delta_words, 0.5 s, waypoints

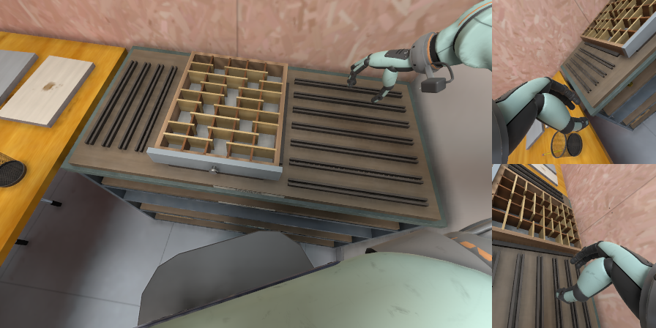R 280 357 371, 0 100 0, -65 0 76, 50, tips 12 8 104, 18 70 105, 3 71 105. L -470 358 158, 0 100 0, -17 0 -99, 25, tips 13 -20 104, 18 -58 105, 3 -58 105. Base. Camera 586, 3 89 45, 100 -3 0

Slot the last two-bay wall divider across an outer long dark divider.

done
